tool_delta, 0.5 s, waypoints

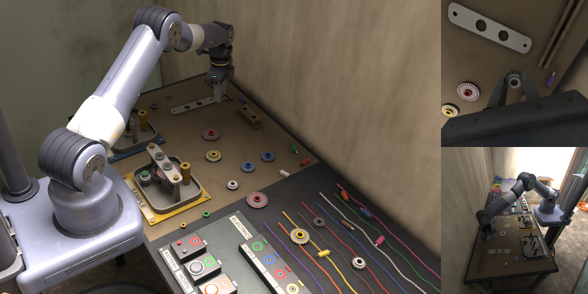R 8 872 1244, 0 100 1, 37 0 93, 31. Base. Camera 939, 1 67 75, 100 -1 0

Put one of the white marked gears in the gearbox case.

R633383447500500501469 B500500500
